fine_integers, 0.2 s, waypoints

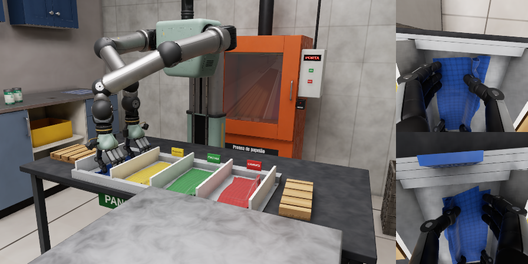R 478 57 22, -1 3 -100, -20 98 3, 41, tips 0 -11 145, 23 47 147, 0 47 147, -23 47 146. L 648 93 22, 1 3 -100, 19 -98 -3, 41, tips 0 12 145, 23 -47 147, 0 -47 146, -23 -48 147. Base. Camera 1318 1051 460, -77 -59 -25, -61 79 1
47778,5672,2186,3089,-31145,-521,4107,0,-1140,14504,2303,4716,14677,0,4737,14677,-2303,4733,14648,64768,9289,2169,-30987,-2989,-148,4121,0,1167,14472,2303,-4721,14694,0,-4723,14641,-2303,-4846,14719,0,0,0

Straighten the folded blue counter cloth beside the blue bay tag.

47775,5670,1813,3090,-31159,-539,4146,0,-1093,14508,2303,4721,14666,0,4744,14669,-2303,4676,14652,64753,9294,1780,-30986,-2995,-163,4075,0,1154,14475,2303,-4691,14690,0,-4714,14649,-2303,-4878,14709,2,-12,-5
